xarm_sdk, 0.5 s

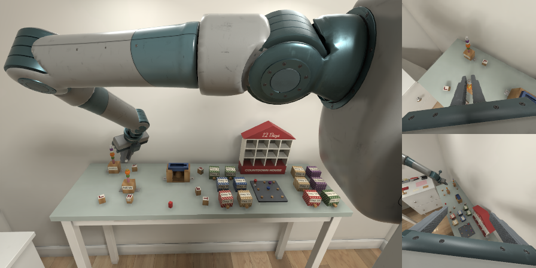R 541 -32 598, 23 72 -65, 91 -40 -13, 128. L 441 730 172, 32 44 -84, 80 -60 0, 14. Base. Camera -265 318 662, 90 11 -43, 13 -99 4
right.set_servo_cartesian([541.4, -31.9, 598.0, -168.9, -48.4, 58.0])
right.set_gripper_position(850)
left.set_servo_cartesian([440.7, 730.1, 171.7, -179.8, -32.9, 53.3])
left.set_gripper_position(95)
base.move(0.0, 0.0, 0.0)

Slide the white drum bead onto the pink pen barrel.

right.set_servo_cartesian([541.2, -32.1, 598.0, -168.8, -48.4, 57.9])
left.set_servo_cartesian([432.5, 724.3, 166.4, -179.8, -32.9, 53.3])
left.set_gripper_position(88)
